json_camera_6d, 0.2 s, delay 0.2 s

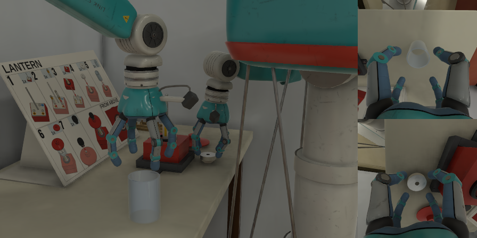R 76 76 1038, -12 96 25, -64 -27 72, 58, tips 0 -35 123, 36 0 123, 0 36 123, -35 0 123. L -64 65 730, 0 97 24, 47 21 -86, 84, tips 0 49 124, 49 0 124, 0 -48 123, -48 0 123. Base. Camera 357, 0 -97 -24
{"right": {"position": [0.076, 0.076, 1.038], "rotation": [-0.762, 0.069, -0.643, -0.635, -0.268, 0.724], "gripper": 0.058, "thumb": [0.000, -0.035, 0.123], "index": [0.036, 0.000, 0.123], "middle": [0.000, 0.036, 0.123], "ring": [-0.035, 0.000, 0.123]}, "left": {"position": [-0.064, 0.065, 0.730], "rotation": [0.885, -0.115, 0.451, 0.465, 0.215, -0.859], "gripper": 0.084, "thumb": [0.000, 0.049, 0.124], "index": [0.049, 0.000, 0.124], "middle": [0.000, -0.048, 0.123], "ring": [-0.048, 0.000, 0.123]}, "base": [0.000, 0.000, 0.000]}

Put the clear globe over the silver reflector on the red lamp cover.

{"right": {"position": [0.075, 0.091, 1.043], "rotation": [-0.762, 0.067, -0.644, -0.635, -0.269, 0.724], "gripper": 0.042, "thumb": [0.000, -0.027, 0.123], "index": [0.028, 0.000, 0.123], "middle": [0.000, 0.028, 0.123], "ring": [-0.027, 0.000, 0.123]}, "left": {"position": [-0.064, 0.065, 0.730], "rotation": [0.885, -0.115, 0.451, 0.465, 0.215, -0.859], "gripper": 0.084, "thumb": [0.000, 0.049, 0.124], "index": [0.049, 0.000, 0.124], "middle": [0.000, -0.048, 0.124], "ring": [-0.049, 0.000, 0.123]}, "base": [0.000, 0.000, 0.000]}
